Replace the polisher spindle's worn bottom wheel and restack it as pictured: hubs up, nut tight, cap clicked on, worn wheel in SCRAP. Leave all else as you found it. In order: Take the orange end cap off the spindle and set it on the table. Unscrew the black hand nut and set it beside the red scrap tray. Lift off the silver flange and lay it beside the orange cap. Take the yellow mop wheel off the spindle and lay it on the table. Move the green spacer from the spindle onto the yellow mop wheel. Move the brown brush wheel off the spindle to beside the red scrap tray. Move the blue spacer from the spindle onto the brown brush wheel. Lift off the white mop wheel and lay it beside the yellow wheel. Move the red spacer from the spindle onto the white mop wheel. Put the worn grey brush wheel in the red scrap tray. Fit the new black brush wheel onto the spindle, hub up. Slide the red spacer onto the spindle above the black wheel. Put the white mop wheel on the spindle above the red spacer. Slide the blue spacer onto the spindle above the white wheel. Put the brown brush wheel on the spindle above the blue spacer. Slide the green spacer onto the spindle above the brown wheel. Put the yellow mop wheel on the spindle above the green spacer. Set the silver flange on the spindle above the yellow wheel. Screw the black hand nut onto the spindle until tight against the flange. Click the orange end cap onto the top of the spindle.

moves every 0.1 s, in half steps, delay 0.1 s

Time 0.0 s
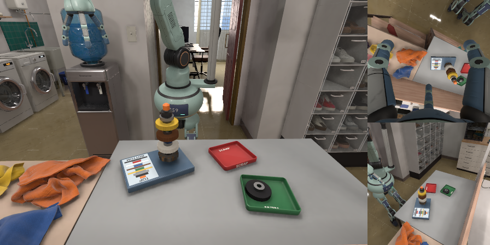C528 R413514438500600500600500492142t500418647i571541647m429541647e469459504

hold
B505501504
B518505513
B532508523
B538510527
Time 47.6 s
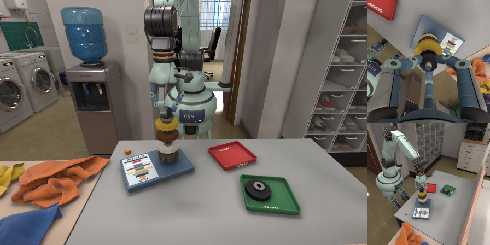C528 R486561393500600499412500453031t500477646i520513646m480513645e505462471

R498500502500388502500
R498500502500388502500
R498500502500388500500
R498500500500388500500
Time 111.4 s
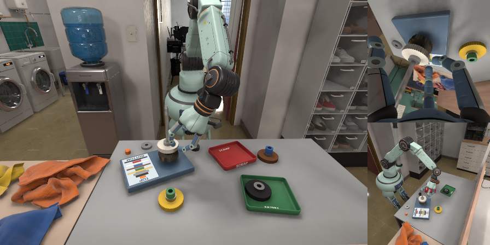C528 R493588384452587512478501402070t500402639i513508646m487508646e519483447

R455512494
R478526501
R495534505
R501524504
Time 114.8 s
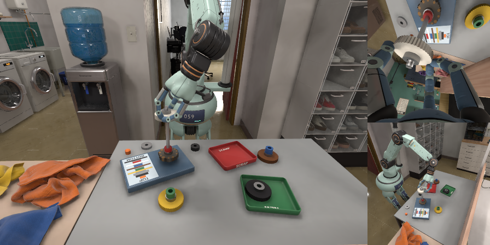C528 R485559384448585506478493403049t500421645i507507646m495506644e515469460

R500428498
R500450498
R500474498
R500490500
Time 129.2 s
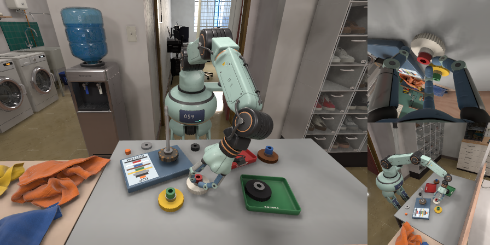C528 R512608363450585514478503402041t500445655i513509646m487508646e529515431

Rt500487497m499500501
Rt500487497
Rt500487496
Rt500488495
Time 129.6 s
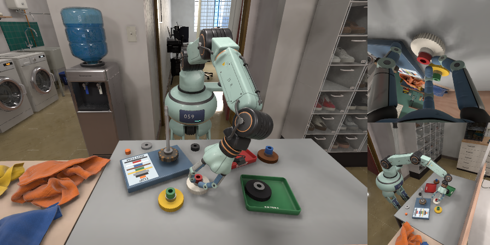C528 R512608363450585514478503402054t500426651i513508647m486508647e529515431

R500488498t500484493
R499470496t500484492
R488460502t500487493
R468464519t500494496
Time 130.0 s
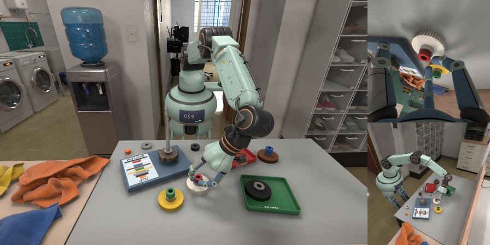C528 R512605363450585514478503402066t500409644i513508647m486508647e529513431

R446472536498500498500
R428480550
R417486560498500498500t500499499
R418488562
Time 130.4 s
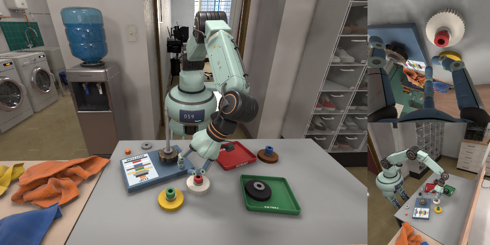C528 R501599370451586512479502402070t500403640i513508647m486508647e523500436

R431494552498500500500
R449506537498502500500
R471520524
R490532516500500500500
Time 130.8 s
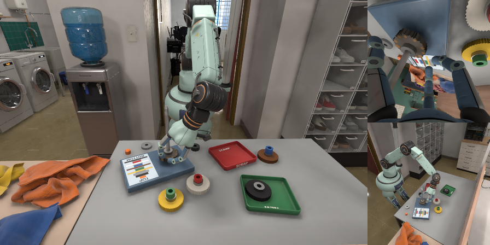C528 R486598381451587511478500402070t500402639i513508647m486508647e515489442

R499530508
R501516504
hold
hold
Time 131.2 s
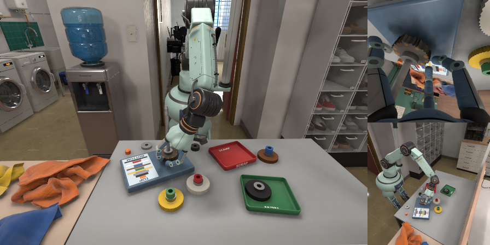C528 R485603383451587511478500402070t500402639i513508647m486508647e515490441

hold
Rt500510505i490494495m510494495
Rt500511505
Rt500510504i490494495m509494495
Rt500510503i491495495m508495496
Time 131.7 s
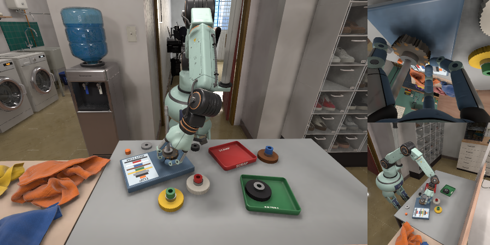C528 R485603383451587511478500402055t500410643i507504644m493504644e515490441

Rt500511503i490494494
Rt500514504m508496496
Rt500518504m509495494
Rt500521505m510493493
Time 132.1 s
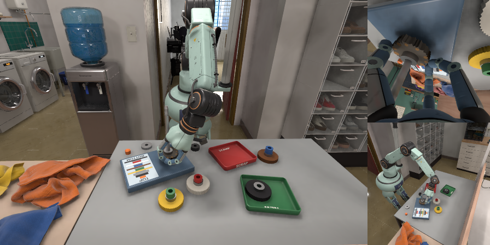C528 R485603383451587511478500402048t500417645i505505644m495504643e515490441

Rt500524505
Rt500524505m508490493
Rm507488493
hold
R500498498
R500484498
R500466498498500500500
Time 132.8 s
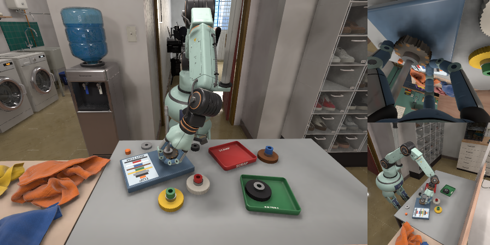C528 R485603384451587511478500402048t500420645i505507644m496505643e515489442

R500446498496500503500
R500430498
R500420500496500503500
R500416500496500503500
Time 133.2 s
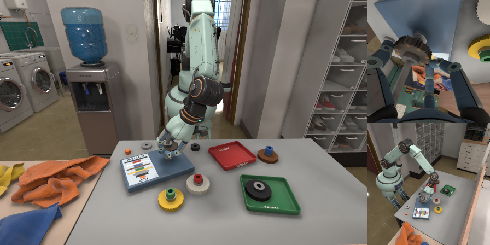C528 R485591384450586509478498402048t500419645i505507644m496505644e515482447

R500418500496500503500
R500422500496500503500
R500434500496500503500
R500454500
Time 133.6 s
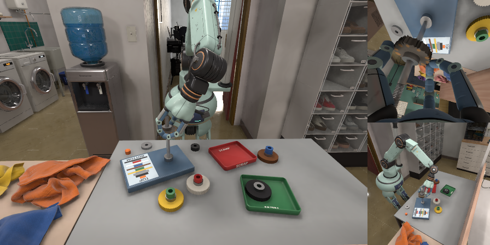C528 R485576384449586507478495403048t500420645i505507644m495505644e515475453

R500476500498500502500
R500490498
hold
hold
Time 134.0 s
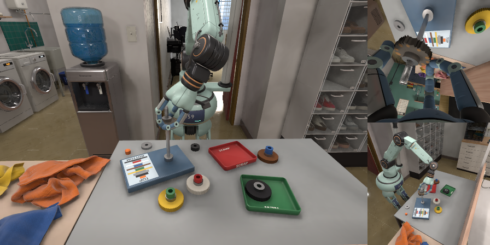C528 R485570384448585506478493403048t500420645i505507644m496505644e515473456

R500496498504500499500
R500492498506500499500
R500486498
R500480498
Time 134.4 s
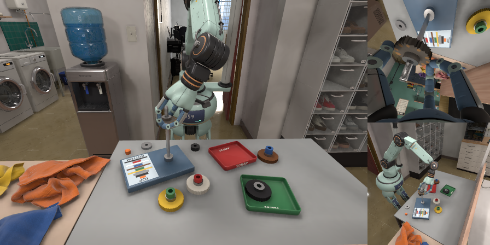C528 R485568384448585508478496403048t500420645i505507644m495505644e515473456

R500470500
R500460500
R500440500
R500422500
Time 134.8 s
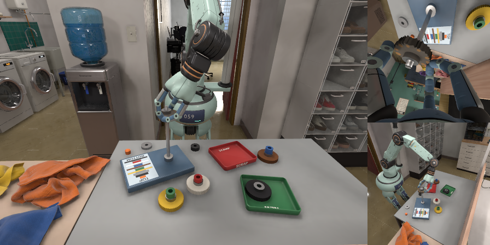C528 R485559384448585508478496402048t500420645i505507644m495506644e515470459

R500426500
R500446500502500500500
R500472500
hold
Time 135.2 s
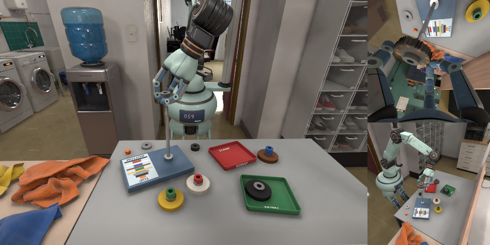C528 R485547384449585508478496402048t500420645i505507644m495506644e515468462

hold
hold
R523500507500508500500
R548502513500516500500
R571514520500526500500
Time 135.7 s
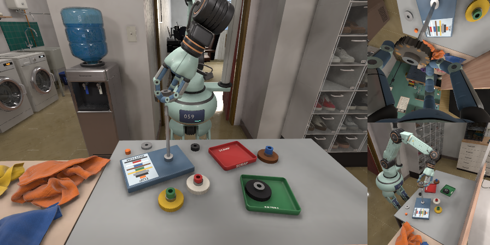C528 R487547384449585509476496403048t500420645i505507644m495506644e516468462

R584530527502534498500
R587548528501536496500
R581562527502536498500
R574574526502536498500
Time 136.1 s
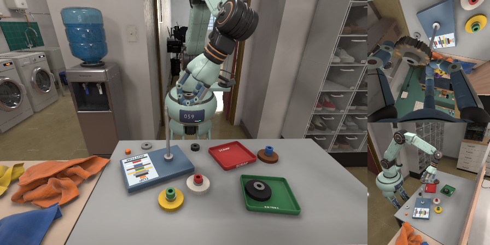C528 R504553390453586521455497411048t500420645i505507644m495506644e521471459

R570580525501536496500
R564582523501534496500
R560584524502534498500
R560586524500532498500
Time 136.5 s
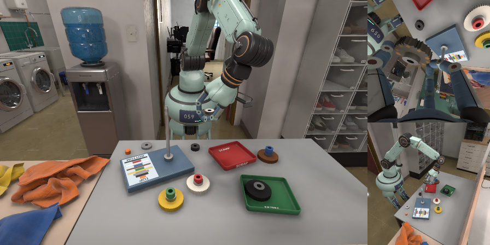C528 R519570396461586533433498426048t500420645i505507644m495506644e526478452

R560586522499532496500
R558584522499532496500
R555580521501530496500
R545564518502524498500
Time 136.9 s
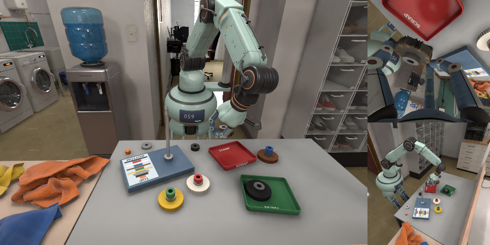C528 R533589401471586541417499444048t500420645i505507644m495506644e531487445

R530542512500518498500
R515520506
R504506501
hold
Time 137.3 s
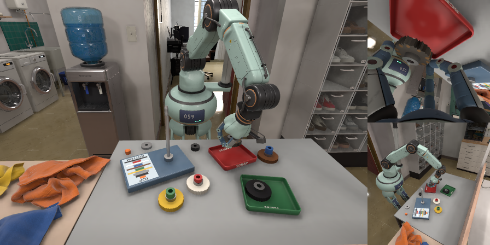C528 R540599404478587545410500456048t500420645i505507644m495506644e533492442

hold
R497514496502492502500
R495530495505486503500
R497548494505486503500
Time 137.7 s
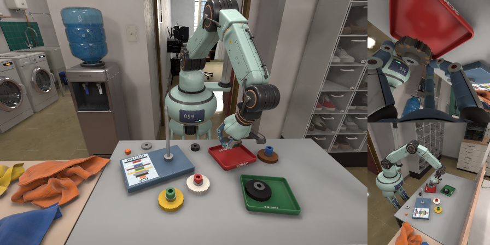C528 R540600404477586545411500454048t500420645i505507644m495506644e534493442

R497558496502490502500
R497548496
R500530498
R500516500
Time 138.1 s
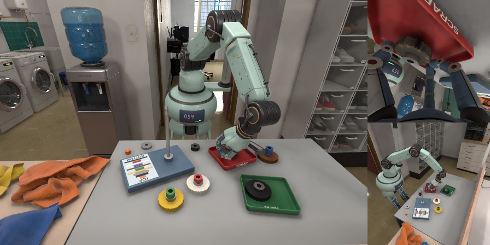C528 R539611403472585545415499448048t500420645i505507644m495506644e536501438

hold
hold
hold
Rt500498501i505503500m495503500
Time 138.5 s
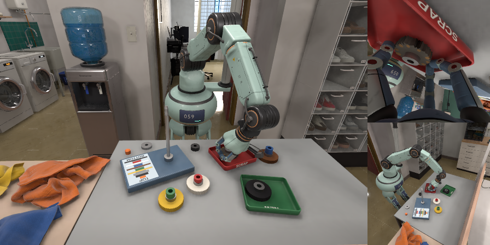C528 R539613403472585545415499448048t500420645i505507644m495506644e536503437

Rt500501502i506502500m494502500
Ri506501500
Rt500499501i507500500m493503501
Rt500496499i507500499m495503501
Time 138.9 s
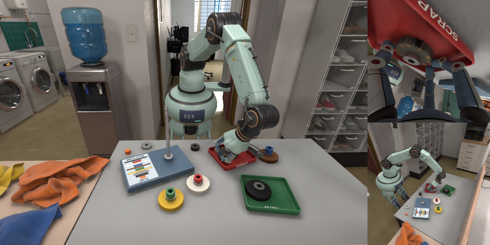C528 R539613403472585545415499448054t500420646i509510644m491507644e536503437

Rt500492497i507501500m498502501
R500500500500500502500t500490496i501501501m500500501
Rt500493497i497499501m500499501
Rt500494497i496498501m500498501
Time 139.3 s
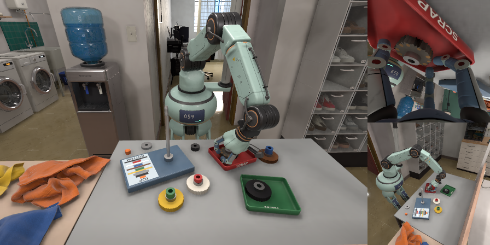C528 R539613403471585545415499448067t500411644i516510644m487510645e536503437

Ri498498501
Ri500499502m500499501
Ri500499501
R500498500
R498480498
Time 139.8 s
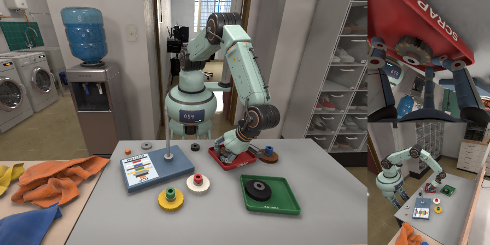C528 R539613403471585545415499448068t500406641i513509646m487508646e536503437

R495462497500498500500
R499452492500494500500
R506456483500486500500
R514472472500476500500
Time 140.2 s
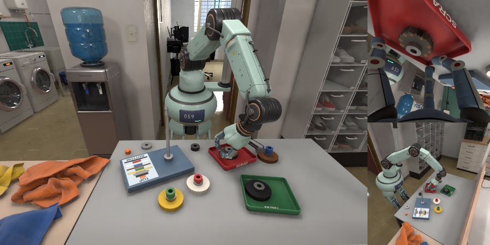C528 R538606402470585544416499446068t500406641i513508646m487508646e536499439

R519486463500470500500
R522494458500466500500
R522494457500464498500
R522496458500464498500
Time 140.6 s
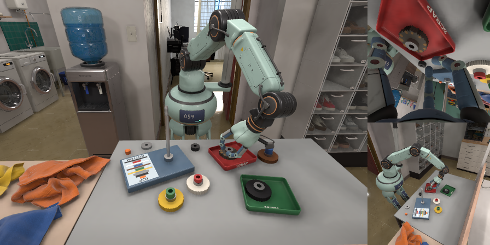C528 R543602393461585536432499427068t500406641i513508646m487508646e541502439

R522498458500464500500
R522498458500462500500
R523498460500464500500
R521500463500464500500
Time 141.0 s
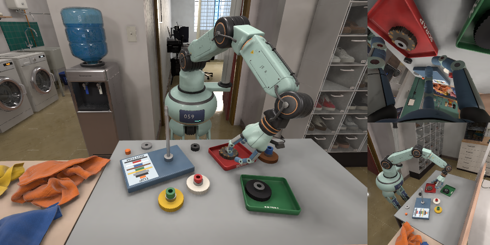C528 R547601384454585526451500413068t500406641i513508646m487508646e545506438

R521500463500464498500
R521500463498464498500
R521500461498464498500
R523502462500464500500
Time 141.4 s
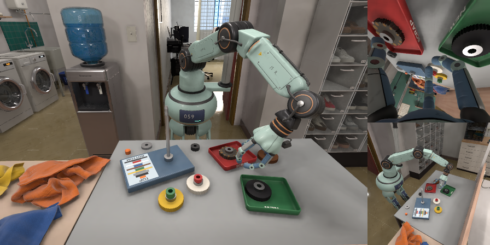C528 R551601376450586513476500403068t500406641i513508646m487508646e548510438

R523504462500464500500
R523504462498464498500
R519504465498464498500
R519504465500464500500
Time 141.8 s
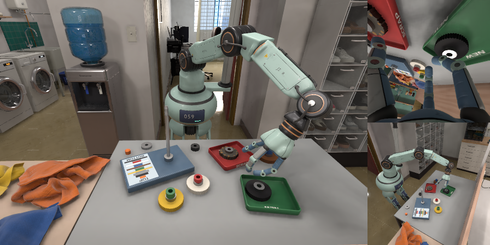C528 R556601367449586499503501400068t500406641i513508646m487508646e551513439

R521506465500464500500
R523506464500464498500
R521506465498464498500
R520506467498464498500
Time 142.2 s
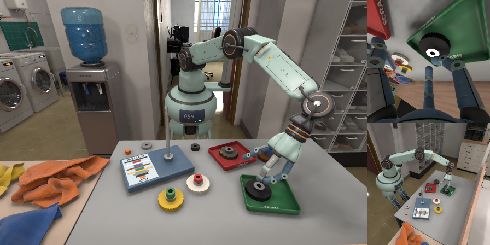C528 R561603359451586486530501405068t500406641i513508646m487508646e553515439

R518506471500468498500
R515504478500474500500
R510506482500482500500
R505504491500490500500
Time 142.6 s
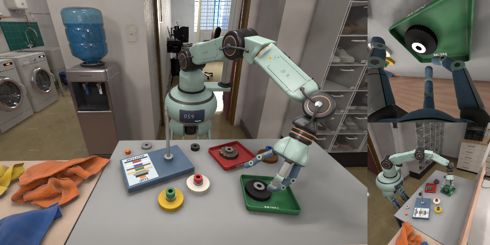C528 R564604352457586474551500414068t500406641i513508646m487508646e553516439

hold
hold
R500518498500508498500
R499538494500514498500
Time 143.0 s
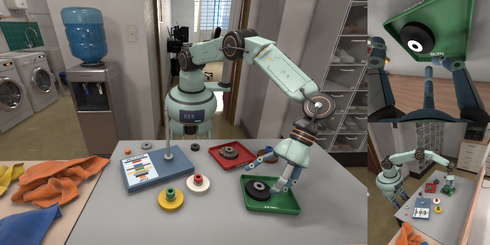C528 R565604351458586473555500417068t500406641i513508646m487508646e553516439

R497544494500514500500
R496536499500510500500
R498522500498506500500
hold
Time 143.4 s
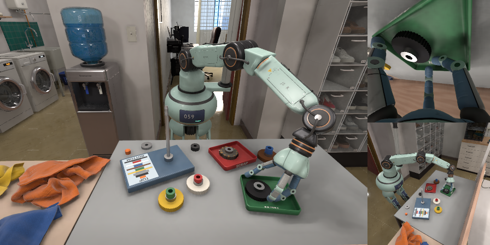C528 R564612350456587477547500412069t500403640i513508646m487508646e554527436

Rt500501501
Rt500504503
Rt500506504
Rt500504503i494496499m505497500
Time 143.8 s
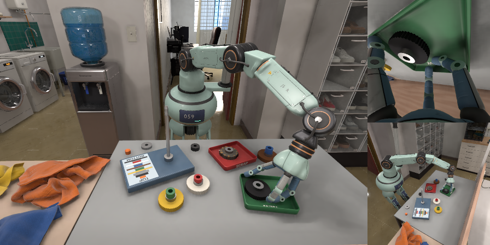C528 R564613350455587477546501411070t500402639i513508646m487508646e555527436

R500504498498500498500t500512507i491494496m509494496
Rt500506503i490494495m510494495
Ri491495495m510494494
hold
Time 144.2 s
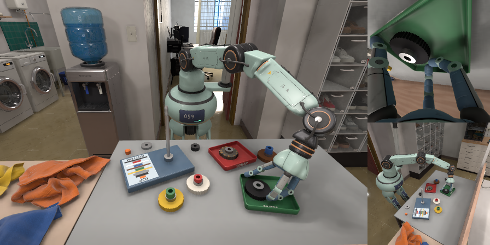C528 R564613351455587478546501411058t500404641i506503644m493503644e555527436

R502506498
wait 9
Rt500511505
hold
hold
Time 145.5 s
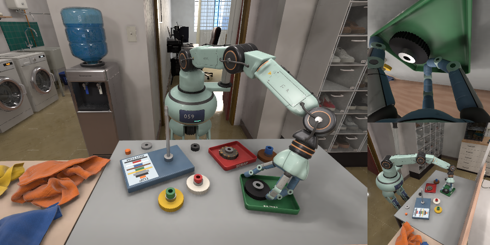C528 R564613351455587478546502411056t500404640i506501643m494501643e555528436

Rt500510505
hold
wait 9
Rt500514506
Rt500515506
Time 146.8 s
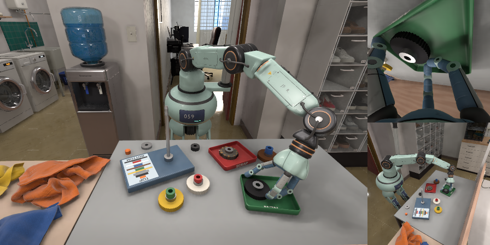C528 R564613351455587479546502411054t500407641i506501643m494501643e555528436

hold
hold
hold
hold
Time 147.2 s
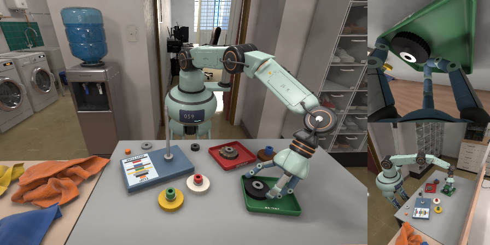C528 R564612351455587479546503411051t500412643i506501643m494501643e555528436

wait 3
Rt500500501i504505503m496505503
Rt500504503
Rt500507505i504504503
Rt500508505
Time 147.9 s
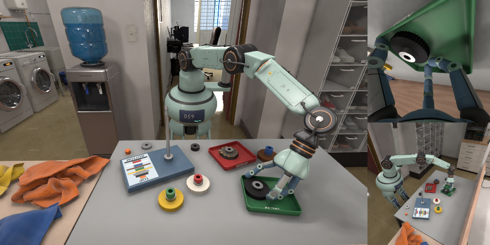C528 R564612351455587479546503411057t500409643i508504645m492504645e555528436

Rt500505503i501501501
Rt500497499
Rt500491495
Rt500486490
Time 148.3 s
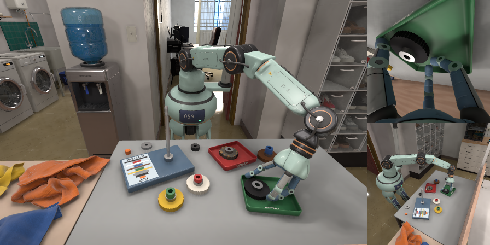C528 R565612351455587479546503411061t500408643i510506647m490506646e555528436

R500504498t500494495
hold
Rt500503502
Rt500506504
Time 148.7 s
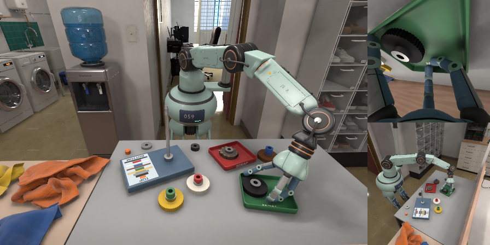C528 R564613350456587477546500411067t500398636i510506647m490506646e554527436

Rt500508506
hold
R500496498t500508506
R502484498t500508506
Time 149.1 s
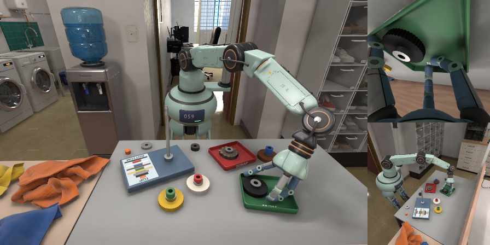C528 R564613351456587477546500411065t500401638i510506647m490506646e554527436

R502468498
R500454500t500502501
R500456500t500501500
R500462500t500500499
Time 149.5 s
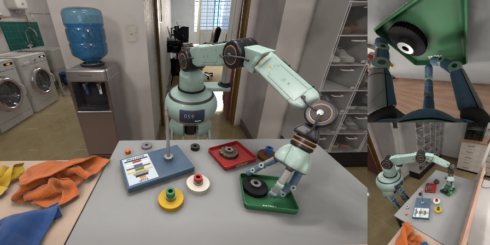C528 R564607350456587477546500411060t500409644i510506647m490506646e554522437

R500478500t500499499
R500490500
hold
hold
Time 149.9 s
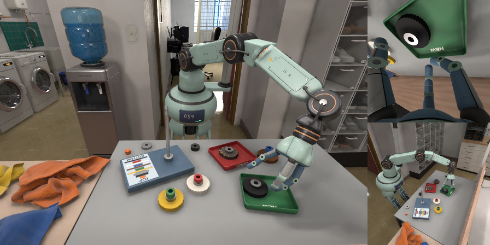C528 R564601350456587477546500411060t500408643i510506647m490506646e554519438

hold
R497502505503500494500t500520504i520511500m480511501
R491504509508498487500t500522504
R486504516513498478500t500520502i516509500m484509500
R482504519516498471500t500520500
